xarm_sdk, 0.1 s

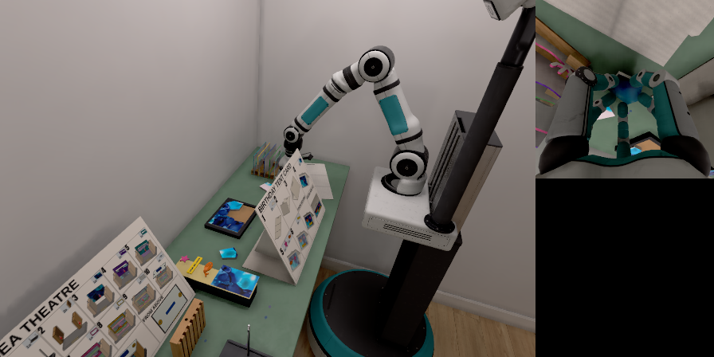R 506 -48 44, 0 0 -100, 12 99 0, 41, tips 0 -27 145, 25 -8 146, 18 24 145, -20 21 145, -23 -6 145. Base. Camera 195 1098 841, 28 -79 -55, -93 -37 4
arm.set_servo_cartesian([505.6, -47.7, 44.4, 179.8, 0.1, 173.1])
arm.set_gripper_position(221)
arm.move_thumb(0.0, -26.9, 144.6)
arm.move_index(24.7, -8.0, 145.8)
arm.move_middle(17.8, 24.1, 145.5)
arm.move_ring(-19.7, 20.9, 145.1)
arm.move_little(-22.7, -6.0, 145.1)
base.move(0.0, 0.0, 0.0)

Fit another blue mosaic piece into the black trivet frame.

arm.set_servo_cartesian([505.1, -47.8, 49.3, 179.8, 0.1, 173.1])
arm.set_gripper_position(143)
arm.move_thumb(0.0, -23.9, 143.5)
arm.move_index(14.3, -4.2, 140.8)
arm.move_middle(12.4, 16.8, 141.9)
arm.move_ring(-11.9, 16.4, 141.7)
arm.move_little(-13.8, -4.1, 140.8)
base.move(0.0, 0.1, 0.0)
